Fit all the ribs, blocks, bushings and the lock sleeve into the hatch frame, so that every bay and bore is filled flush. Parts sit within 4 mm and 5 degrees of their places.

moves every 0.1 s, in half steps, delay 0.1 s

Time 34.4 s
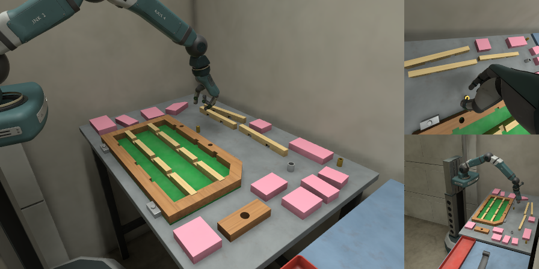C528 R495601504456586524586549483017t515524625i516570625m506543574e427493455

R552502578500430462500
R550510577499432460500
R548518576496434458500
R547538573494436457500
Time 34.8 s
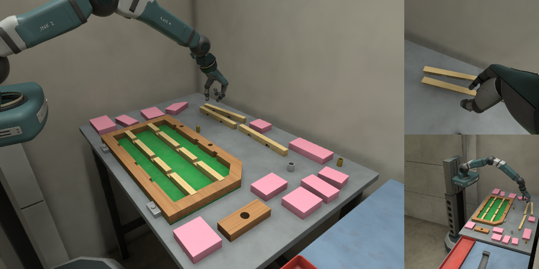C528 R507602520474597504592523532017t515524625i516570625m506543574e429502461

R544554570493442459500
R533556556494456466500
R522548537495470473500
R511530519499484484500
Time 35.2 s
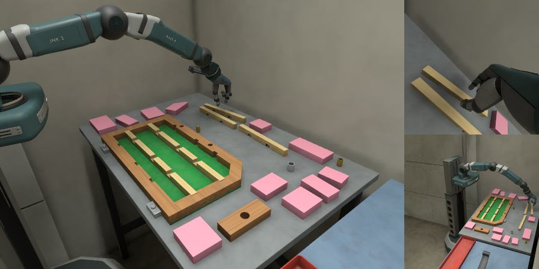C528 R516612533502600494577503564017t515524625i516570625m506543574e431519468

R504512506501494494500
hold
R500502500500500500500
hold
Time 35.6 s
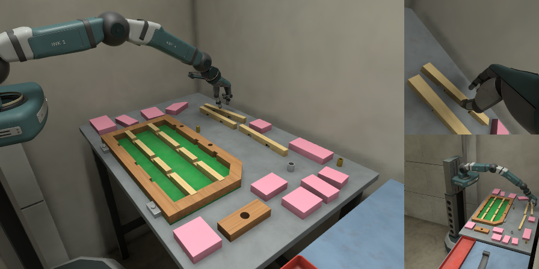C528 R518615534507600493573500568017t515524625i516570625m506543574e431524469

hold
R500506500
R500516500
R498526499
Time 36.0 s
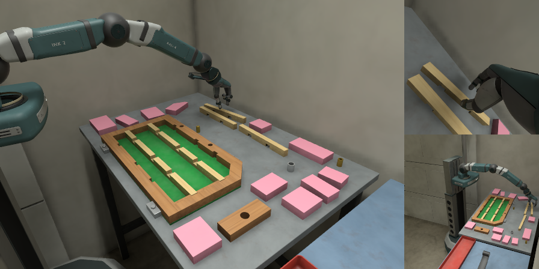C528 R518616534507600493573500568017t515524625i516570625m506543574e431525469

R500530500
R500528500
R500522500
R498512499
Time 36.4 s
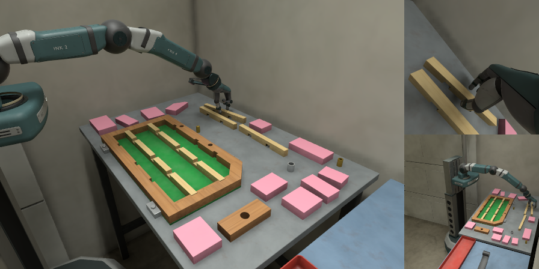C528 R518622534507600493573500568017t515524625i516570625m506543574e431530469

hold
R500500500
hold
Rt500507500i500496500
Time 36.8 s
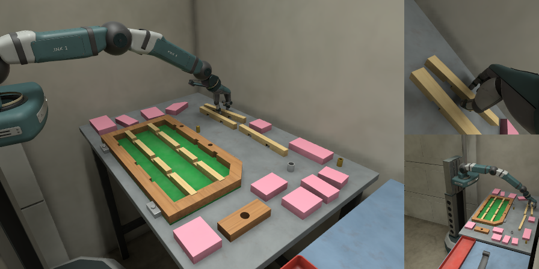C528 R517623534507600493573500568017t515524625i516570625m506543574e431531469

hold
hold
Rt500505500i500496500
Rt500505500
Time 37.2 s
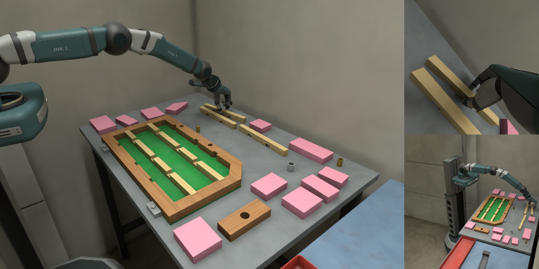C528 R517623534507600493573500568009t515531625i516566625m506543574e431531469

Rt500505500i500496500
Rt500501499i499500500
Rt500504498i500496499m500500499
Rt500506498i501493498m500500497
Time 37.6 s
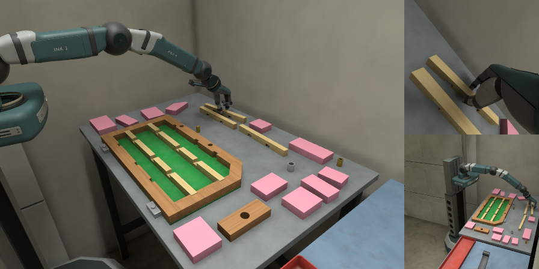C528 R517623534507600493573500568006t515533625i515565626m506543574e431531469

hold
Rm500500497
Rm500500497
Rm500500497
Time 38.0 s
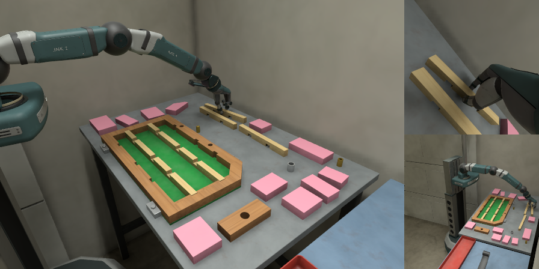C528 R517623534507600493573500568005t515534624i516564625m506544571e431531469

Rm500500497
hold
R500496500m500500497
R500490500
R500478500
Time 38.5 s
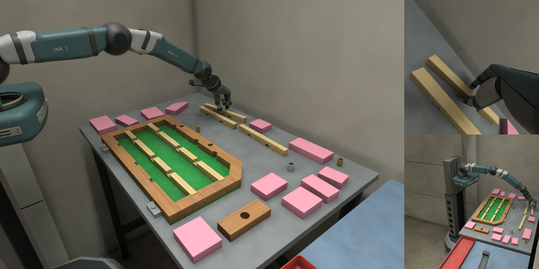C528 R517623534507600493573500568005t515534624i516564625m506544567e431531469

R500462500m500501498
R497452492
R492448479498500499500
R485448453496498498500
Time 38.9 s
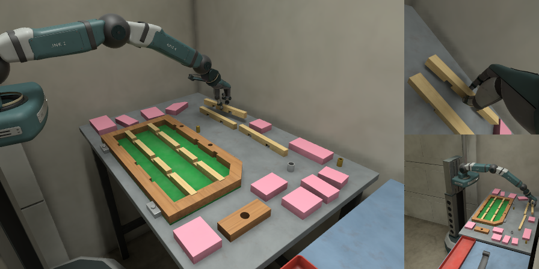C528 R517616534507600493573499568005t515534624i516564625m506545565e431524469

R475448422493496497500
R468448396491496496500
R462448380489498495500
R460450375488498497500
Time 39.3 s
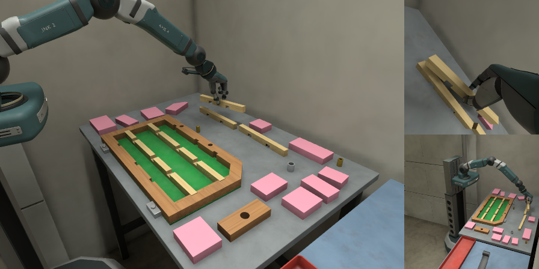C528 R512604518510599489572500570005t515534624i516564625m506545564e428501462

R458450374488498497500
R461456373488498497500
R462464371488500497500
R462476371488502497500
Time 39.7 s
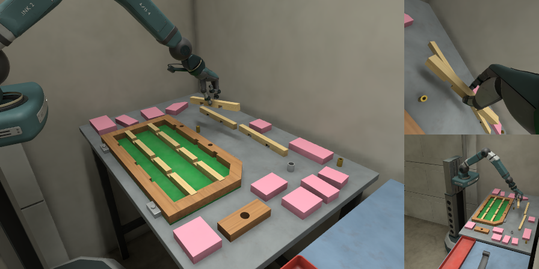C528 R503594491515597482571503570005t515534624i516564625m506545564e421480449

R462490371487502498500
R465500370486504498500
R465502370488504497500
R463502369488506497500
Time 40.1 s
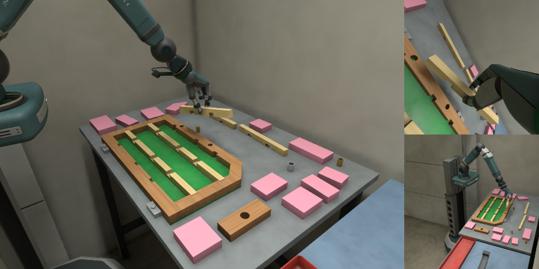C528 R494591464517595473572506569005t515534624i516564625m506545564e414469437

R461502368487508498500
R463502369487508498500
R463502369486510498500
R464500367486512498500
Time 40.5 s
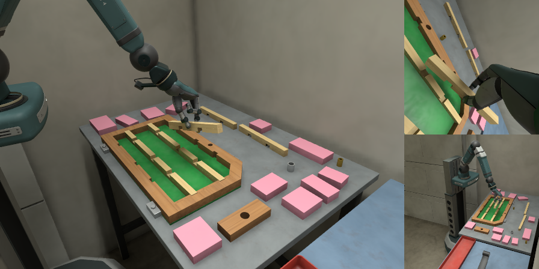C528 R485591437518592464576510564005t515534624i516564625m506545564e410464427

R464500367486514498500
R464502367486514498500
R462502367486516498500
R462502367486516498500
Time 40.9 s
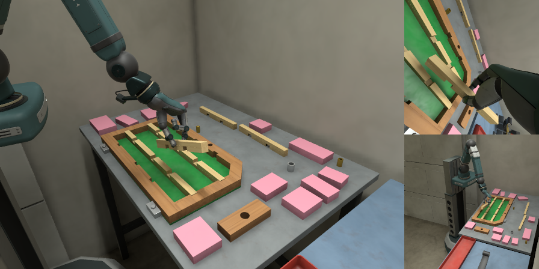C528 R477591410516587454582514556005t515534624i516564625m506545564e406461417

R462502367486516498500
R464500367485518499500
R464500372487516500500
R468504391488514501500
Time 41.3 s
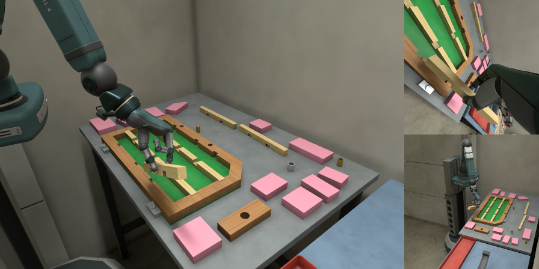C528 R468591383511582444588518544005t515534624i516564625m506545564e403461407

R475510422491510500500
R486512451494506499500
R494508475
hold
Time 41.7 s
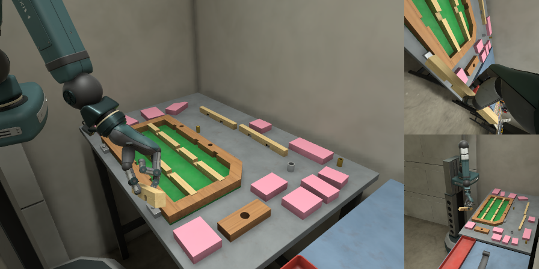C528 R463592366507578438591520536005t515534624i516564625m506545564e403462400

hold
hold
hold
B500500502
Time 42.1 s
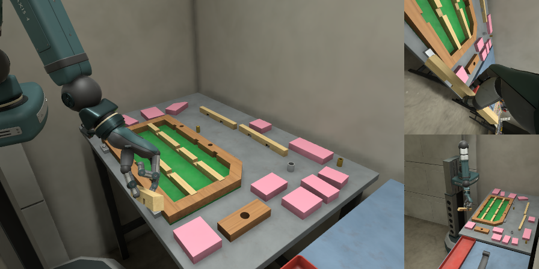C528 R463593365506578438591521535005t515534624i516564625m506545564e403462400

B500500506
B500500513
B500500521
B500500528
